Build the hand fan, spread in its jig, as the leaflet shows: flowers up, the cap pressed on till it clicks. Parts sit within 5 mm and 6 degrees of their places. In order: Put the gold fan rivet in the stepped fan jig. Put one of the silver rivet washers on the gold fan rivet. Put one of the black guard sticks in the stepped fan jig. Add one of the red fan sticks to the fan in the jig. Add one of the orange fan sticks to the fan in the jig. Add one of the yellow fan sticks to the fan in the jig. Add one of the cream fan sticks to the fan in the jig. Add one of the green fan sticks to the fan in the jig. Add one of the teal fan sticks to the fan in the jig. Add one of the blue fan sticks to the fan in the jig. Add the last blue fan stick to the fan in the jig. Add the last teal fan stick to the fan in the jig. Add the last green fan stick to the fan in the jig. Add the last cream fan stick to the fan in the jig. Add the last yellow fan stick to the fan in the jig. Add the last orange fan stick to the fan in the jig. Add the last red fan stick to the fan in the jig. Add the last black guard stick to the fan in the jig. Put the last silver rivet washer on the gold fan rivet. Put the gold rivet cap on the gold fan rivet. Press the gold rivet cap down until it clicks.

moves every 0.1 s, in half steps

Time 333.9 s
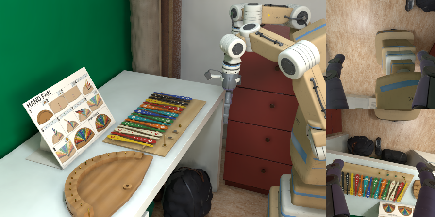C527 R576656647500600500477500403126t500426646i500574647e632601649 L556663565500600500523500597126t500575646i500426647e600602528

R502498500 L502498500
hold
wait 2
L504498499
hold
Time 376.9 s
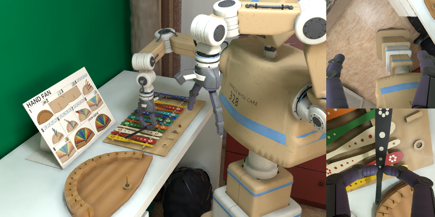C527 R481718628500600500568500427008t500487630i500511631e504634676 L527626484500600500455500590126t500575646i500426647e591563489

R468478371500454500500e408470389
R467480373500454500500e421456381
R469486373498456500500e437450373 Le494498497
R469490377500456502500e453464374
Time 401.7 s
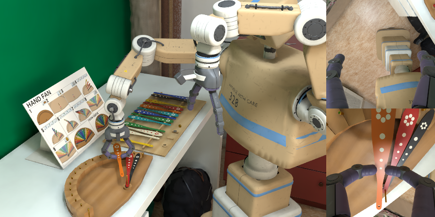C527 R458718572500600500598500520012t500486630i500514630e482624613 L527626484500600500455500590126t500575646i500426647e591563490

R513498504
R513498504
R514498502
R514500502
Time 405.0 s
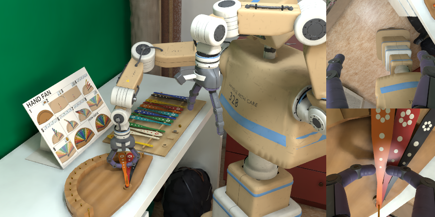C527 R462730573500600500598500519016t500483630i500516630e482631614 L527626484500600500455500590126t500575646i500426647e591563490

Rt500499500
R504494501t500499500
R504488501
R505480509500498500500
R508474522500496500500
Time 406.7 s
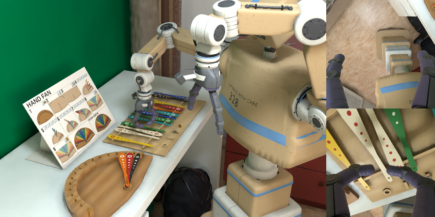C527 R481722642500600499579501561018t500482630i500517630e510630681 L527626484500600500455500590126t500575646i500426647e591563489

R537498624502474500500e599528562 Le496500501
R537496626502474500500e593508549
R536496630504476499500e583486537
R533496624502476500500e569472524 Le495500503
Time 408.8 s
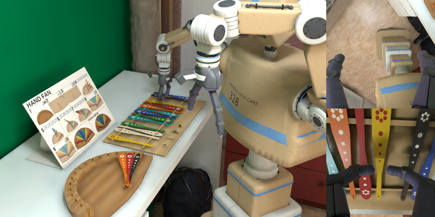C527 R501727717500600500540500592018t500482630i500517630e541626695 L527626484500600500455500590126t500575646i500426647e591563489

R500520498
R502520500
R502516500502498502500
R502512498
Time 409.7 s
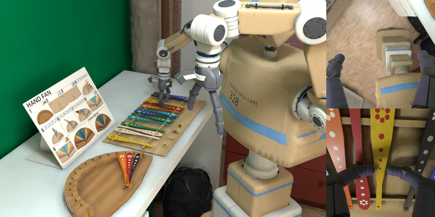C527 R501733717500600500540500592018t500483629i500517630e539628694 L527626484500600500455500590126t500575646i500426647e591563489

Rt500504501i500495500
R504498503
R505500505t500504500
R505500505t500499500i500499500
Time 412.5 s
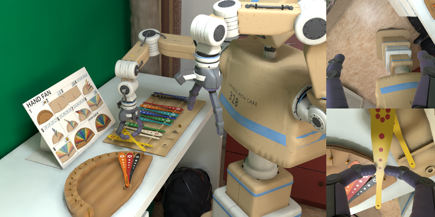C527 R465718605501600501584499554012t500485630i500513630e488629652 L527626484500600500456500590126t500575646i500426647e591563489

R461490375500520502500e462474370
R462498380500518502500e476498372
R467500385498516502500e484510380
R473502398498514502500e497512390
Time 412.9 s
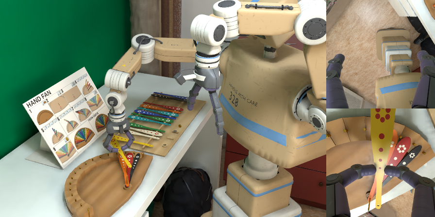C527 R457718580501600500591499542012t500485630i500513630e482626625 L527626484500600500455500590126t500575646i500426647e591563489

R478502419498512502500
R485500445500508502500
R492500466500504502500
R498500486500502502500
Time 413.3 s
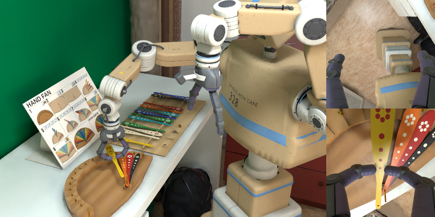C527 R453718569501600500593499537012t500485630i500513630e483628610 L527626484500600500455500590126t500575646i500426647e591563490

hold
hold
R504496503
R508498503
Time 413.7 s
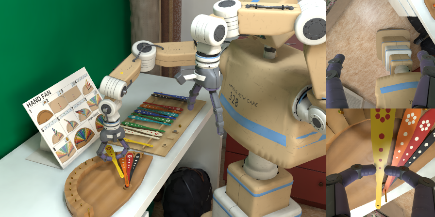C527 R453718569500600500593500537012t500485630i500513630e483628610 L527626484500600500455500590126t500575646i500426647e591563489

R511498504
R513498506
R513498506
R513498506t500504498i500496499
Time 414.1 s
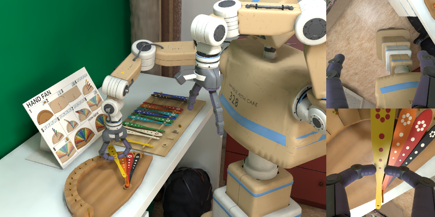C527 R455719571500600500593500537012t500485630i500513630e482628612 L527626484500600500455500590126t500575646i500426647e591563489

R515498505500502500500
R515498505
R511500504
R508502503
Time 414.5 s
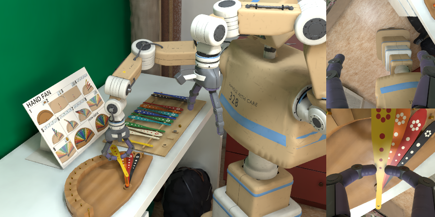C527 R457719571500600500593500536012t500485630i500514631e482628614 L527626484500600500455500590126t500575646i500426647e591563489

R506502503
R504504501
R502506500
R502506500
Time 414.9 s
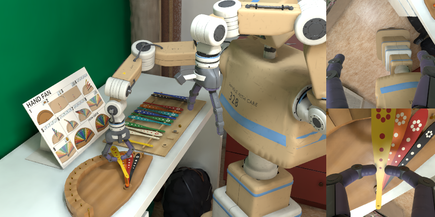C527 R458721572500600500593500536012t500485630i500514631e482629614 L527626484500600500455500590126t500575646i500426647e591563489

R504508501
R504508501
R502508500
R502508500
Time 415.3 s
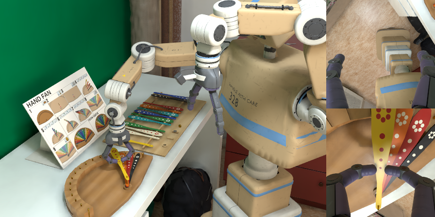C527 R458723572500600500593500536012t500485630i500514631e482630614 L527626484500600500455500590126t500575646i500426647e591563489

R502508500
R502508500
R504508501
R504508501
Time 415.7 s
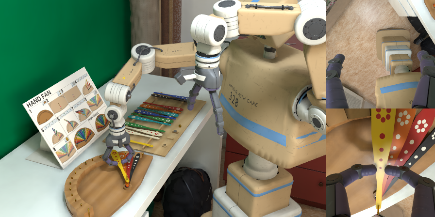C527 R458726572500600500593500536012t500485630i500514631e482632614 L527626484500600500455500590126t500575646i500426647e591563489

R502508500
R502508500
R502508498
R502508498
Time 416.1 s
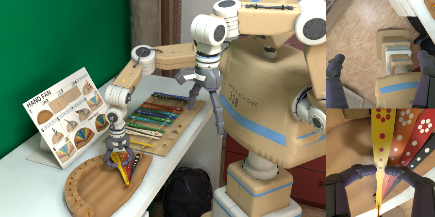C527 R457728572500600500593500536012t500486630i500514631e482634613 L527626484500600500455500590126t500575646i500426647e591563489

R504506501
hold
R502498500
hold
hold
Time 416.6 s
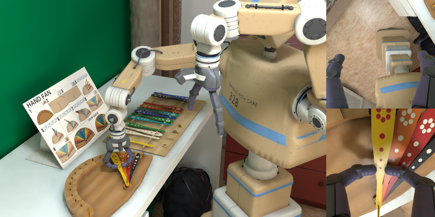C527 R457729572500600500593500536012t500485630i500514631e482634613 L527626484500600500455500590126t500575646i500426647e591563489

Rt500503498
Rt500501499i500498499
Rt500499500i500501500
Rt500497500i500503500
Rt500497500i500504500
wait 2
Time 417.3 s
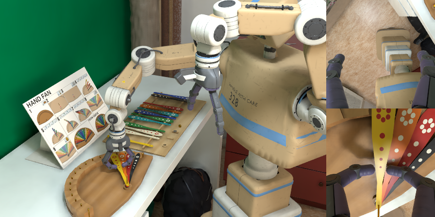C527 R457729572500600500593500536018t500482630i500517631e482634613 L527626484500600500455500590126t500575646i500426647e591563489

R504494501
R504488501
R505480507500506500500
R507476517500514500500
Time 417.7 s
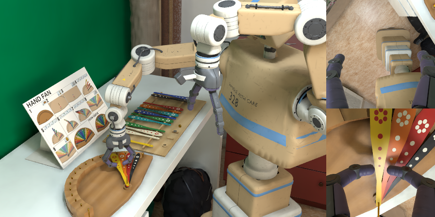C527 R458727573500600500594500533019t500482630i500518631e482633614 L527626484500600500455500590126t500575646i500426647e591563489

R510474536500530500500
R514474557500550500500
R519480576500568500500e502484580
R524488594500582500500e507486590
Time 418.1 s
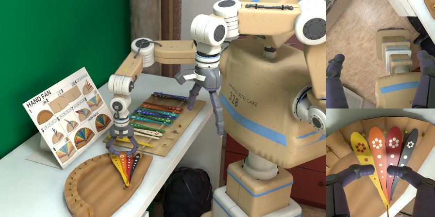C527 R461723586499600500600501493019t500482630i500518631e482631627 L527626484500600500456500590126t500575646i500426647e591563489

R527492602500592500500
R525496602498592498500
R525496602498592498500
R525496604500592498500
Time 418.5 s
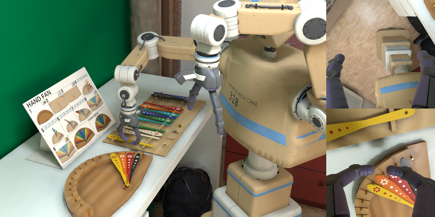C527 R466722608499600499573500432019t500482630i500518631e487631650 L527626485500600500455500590126t500575646i500426647e591563489

R527498604500594498500
R527502604500594498500
R527504602500592500500
R525506600500590500500
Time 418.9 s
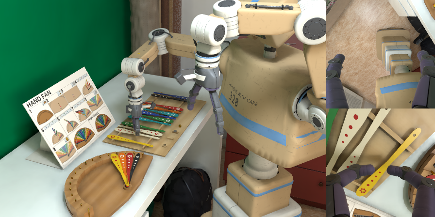C527 R471723631499600499512499401019t500482630i500518631e498633669 L527626484500600500455500590126t500575646i500426647e591563489

R523506591500584498500
R521506581500572498500
R516504560502554500500
R510502538502534500500
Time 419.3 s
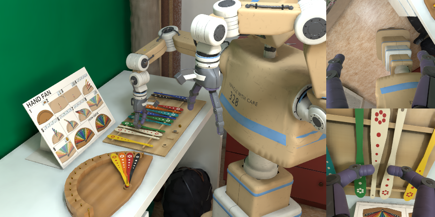C527 R475725646499600500465500406019t500482630i500518631e509633680 L527626484500600500455500590126t500575646i500426647e591563489

R505500517500518500500
R503498507
hold
hold
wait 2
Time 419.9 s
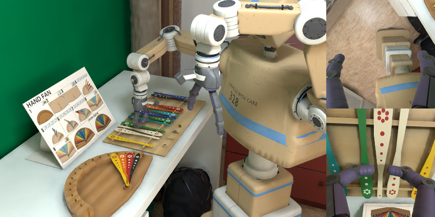C527 R475725648500600500460499408019t500482630i500518631e510633681 L527626484500600500455500590126t500575646i500426647e591563489

hold
R503496496
hold
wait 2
R502504498
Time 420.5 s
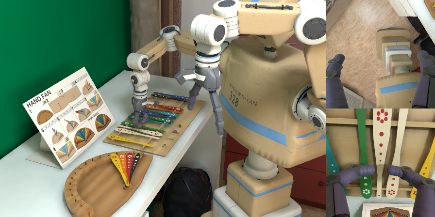C527 R475725647499600500460499408019t500482630i500518631e510633681 L527626484500600500455500590126t500575646i500426647e591563489

R502510500
R502516500
R504520501
R502520500
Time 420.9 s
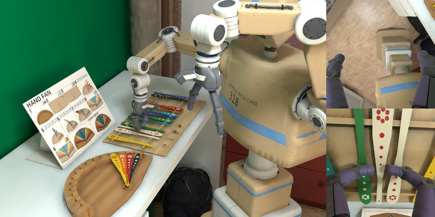C527 R475730648500600500460500408019t500482630i500518631e509634680 L527626484500600500455500590126t500575646i500426647e591563489

R502518500
R502512498
R502508498
R502502498
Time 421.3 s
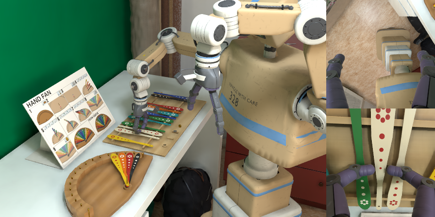C527 R475733647500600500460500408018t500483629i500517630e508635679 L527626484500600500455500590126t500575646i500426647e591563489

hold
Rt500499501
hold
Rt500505501i500496501
R504502501
Ri500496500
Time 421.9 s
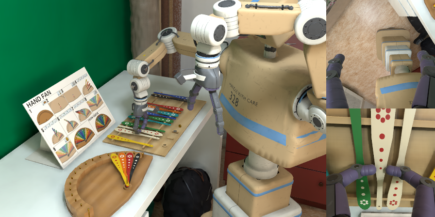C527 R475733647499600500460499408013t500486630i500515630e508635679 L527626484500600500455500590126t500575646i500426647e591563489

R504502503t500499500i500499500
Rt500500499i500496498
Rt500501499i500495498
Rt500502499
R504496501
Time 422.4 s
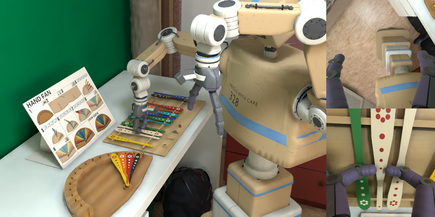C527 R475733648499600500460499408013t500486629i500515630e508635680 L527626484500600500455500590126t500575646i500426647e591563489

R502488498502498500500
R498476487502488500500
R495464471500474500500
R487454447500454500500e468486474
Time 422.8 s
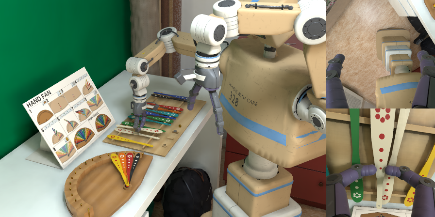C527 R474728644499600500473500404012t500485630i500514630e507635679 L527626484500600500455500590126t500575646i500426647e591563489

R478450425500434500500e451482455
R473456408502420498500
R471464396502410498500e433480419
R470472393500406500500e438470412
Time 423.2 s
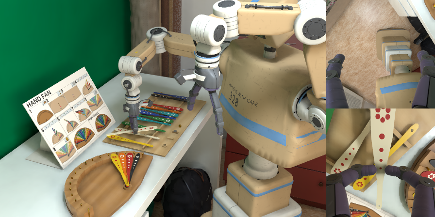C527 R467720623500600500533500406012t500485630i500514630e496631666 L527626484500600500455500590126t500575646i500426647e591563489

R469478395500404500500e443466405
R470482393500402500500e451472394
R468486391500402500500e458480391
R468492393500406502500
